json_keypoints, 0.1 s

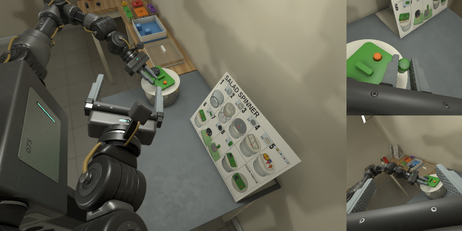R 387 -53 519, 27 96 -7, 91 -28 -31, 110. L 485 298 195, 53 -58 -61, -73 -68 0, 20. Camera 395 -358 818, 16 56 -81, 96 -29 -2
{"right": {"points": [354.7, -168.2, 527.3, 328.2, -34.9, 539.1, 446.3, -71.1, 498.8]}, "left": {"points": [420.5, 367.3, 268.5, 469.9, 284.0, 194.8, 499.4, 311.4, 194.7]}}

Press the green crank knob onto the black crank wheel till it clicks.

{"right": {"points": [354.9, -168.4, 527.2, 328.4, -35.1, 539.0, 446.5, -71.4, 498.7]}, "left": {"points": [433.9, 408.5, 276.3, 503.6, 343.7, 202.6, 515.6, 359.8, 202.5]}}
